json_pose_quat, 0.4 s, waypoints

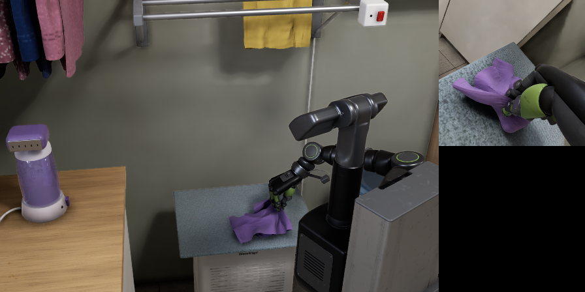R 463 -209 87, 3 7 -100, 36 93 7, 0, tips 16 41 113, 25 56 111, 8 56 116, -12 47 56, -25 44 52. Camera -578 814 1149, 70 -52 -50, -60 -80 -1
{"arm": {"position": [0.463, -0.209, 0.087], "rotation": [0.007, 0.182, 0.983, 0.035], "gripper": 0.000, "thumb": [0.016, 0.041, 0.113], "index": [0.025, 0.056, 0.111], "middle": [0.008, 0.056, 0.116], "ring": [-0.012, 0.047, 0.056], "little": [-0.025, 0.044, 0.052]}}

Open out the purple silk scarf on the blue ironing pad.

{"arm": {"position": [0.464, -0.210, 0.088], "rotation": [0.006, 0.181, 0.983, 0.034], "thumb": [0.024, 0.083, 0.088], "index": [0.022, 0.040, 0.104], "middle": [0.003, 0.032, 0.101], "ring": [-0.013, 0.048, 0.056], "little": [-0.026, 0.046, 0.051]}}
